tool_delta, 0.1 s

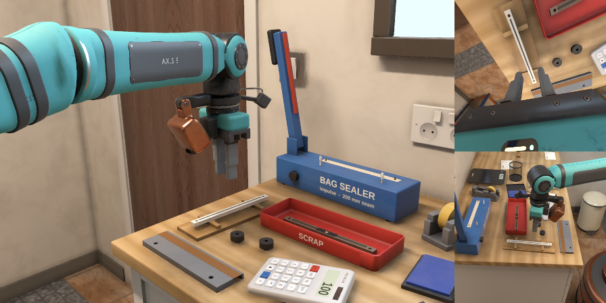R -13 303 861, 1 100 0, 55 -1 -84, 30. Base. Camera 417, -1 29 96, 100 4 0

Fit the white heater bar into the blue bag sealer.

R492490531501500489500 B500500500
